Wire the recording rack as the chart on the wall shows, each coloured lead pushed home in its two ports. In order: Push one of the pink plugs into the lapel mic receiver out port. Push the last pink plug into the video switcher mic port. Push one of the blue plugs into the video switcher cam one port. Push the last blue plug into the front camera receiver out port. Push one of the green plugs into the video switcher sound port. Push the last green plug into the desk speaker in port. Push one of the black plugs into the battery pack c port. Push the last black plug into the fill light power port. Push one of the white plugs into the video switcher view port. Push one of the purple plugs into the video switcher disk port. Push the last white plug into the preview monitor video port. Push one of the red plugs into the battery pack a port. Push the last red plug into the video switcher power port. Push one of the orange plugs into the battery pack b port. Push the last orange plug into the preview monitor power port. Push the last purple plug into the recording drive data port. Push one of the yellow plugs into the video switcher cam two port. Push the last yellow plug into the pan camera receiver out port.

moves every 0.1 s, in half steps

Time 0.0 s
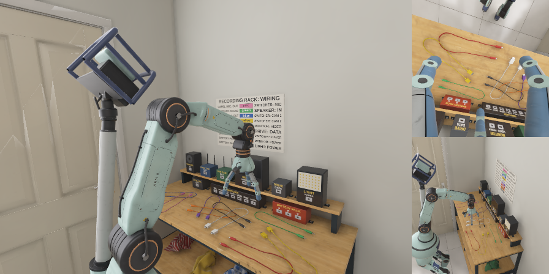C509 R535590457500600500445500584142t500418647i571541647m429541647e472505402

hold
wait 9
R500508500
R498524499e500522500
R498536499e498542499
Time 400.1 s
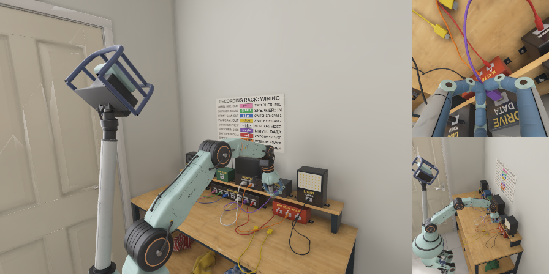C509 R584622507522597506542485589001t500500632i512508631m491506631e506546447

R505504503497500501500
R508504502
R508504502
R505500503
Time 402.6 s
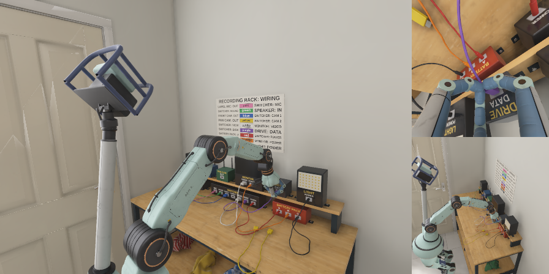C509 R587622510535592519539467586000t500498632i512506632m491504631e502540443

R497498498t500489500i501501498m497503498
R497498498t500482501i509506501m488507501
Rt500477501i510508501m488508502
R496496495t500479501i509506502m490506503
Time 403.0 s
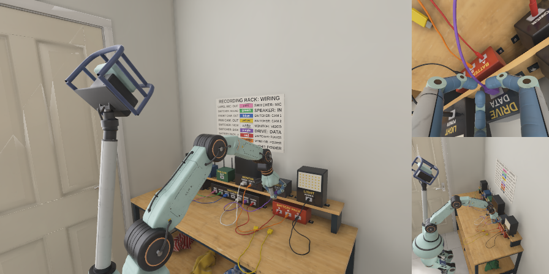C509 R586621510535592519539467586022t500482633i518510632m483510631e501539443

R494492494t500491500i504503501
R492486493t500499500
R487476490
R479466488t500502500i500499500
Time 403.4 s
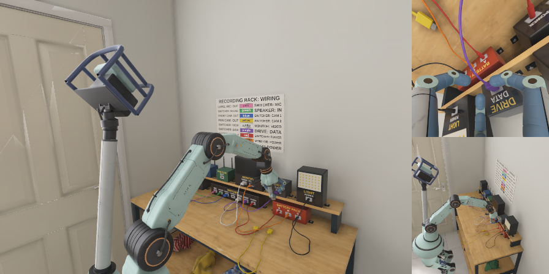C509 R584618508535591519539467586035t500474633i522513633m479512633e499536441

R464458486
R451454486500500500500
R450458487
R457468491
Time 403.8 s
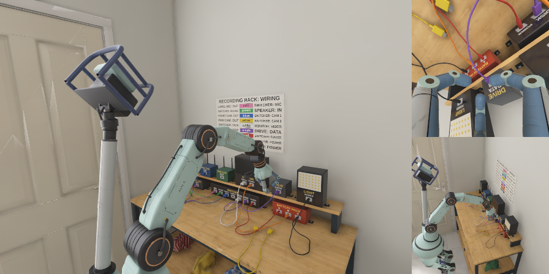C509 R575609505536591520539466586034t500475633i522512633m479512633e491528436

R474482497
hold
hold
hold
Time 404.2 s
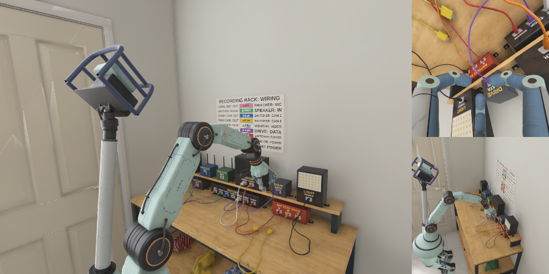C509 R572607505536591519539467586034t500475633i522512633m479512633e489526434

hold
hold
R490512457495498504500
R478524414491496508500
R472530387482490515500
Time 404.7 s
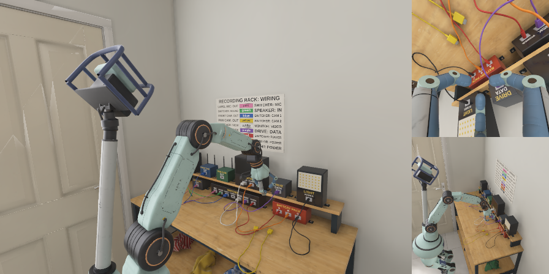C509 R569609496533593517539471587034t500475633i522512633m479512633e487523430

R471534380473486524500
R473532390473486524500
R476528406477488519500
R484516443487494511500
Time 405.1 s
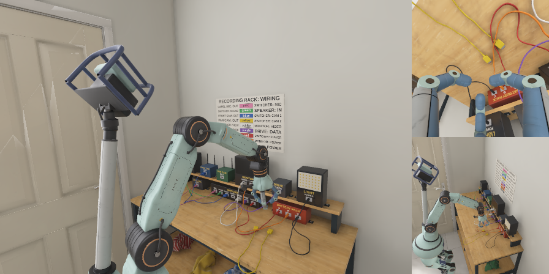C509 R563616471517599503532492594034t500475633i522512633m479512633e486521424

hold
hold
R502500501497500501500
hold
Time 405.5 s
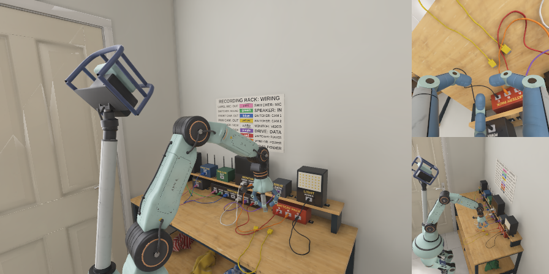C509 R562617469515599500532495595034t500475633i522512633m479512633e486521424

R500500500
B500501500
B500505500
B500512500
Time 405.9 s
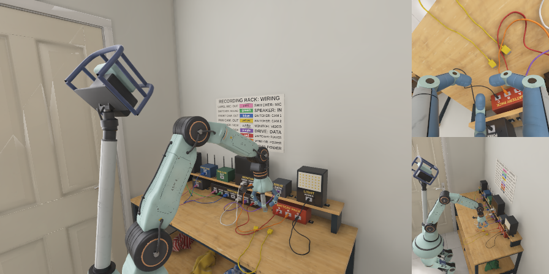C509 R561617470515599500532495595034t500475633i522512633m479512633e486521425

B500520500
B500526500
B500529500
B500529500
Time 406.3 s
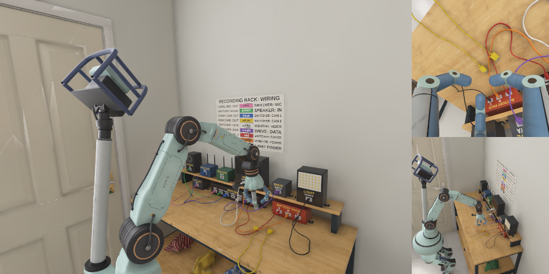C509 R553617478515599500532495595034t500475633i522512633m479512633e478521432

B500526500
B500520500
B500513500
hold
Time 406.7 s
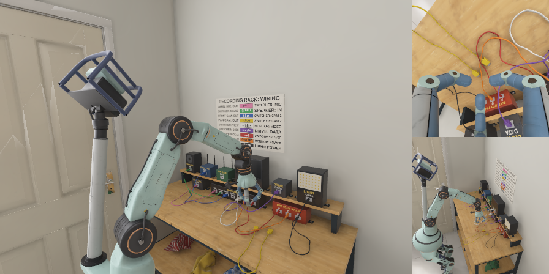C509 R547617483515599500532495595034t500475633i522512633m479512633e471521438

hold
R507504495 B500500500
R529524477
R555546460
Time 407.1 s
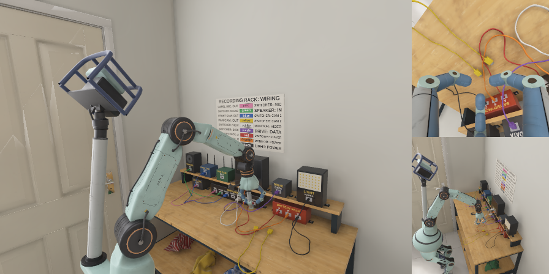C509 R551620480515599500532495595034t500475633i522512633m479512633e473522439

R577564449
R583576455
R570580489
R555578524
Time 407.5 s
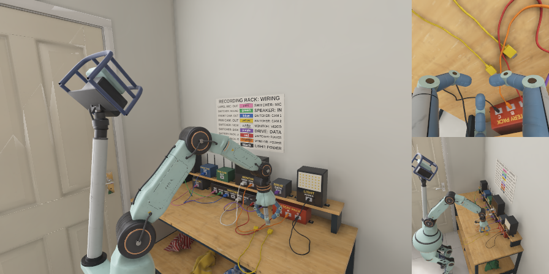C509 R567637474514599500532495595034t500475633i522512633m479512633e487531441

R538566535
R525548528
R512524516
R502508504500500500500
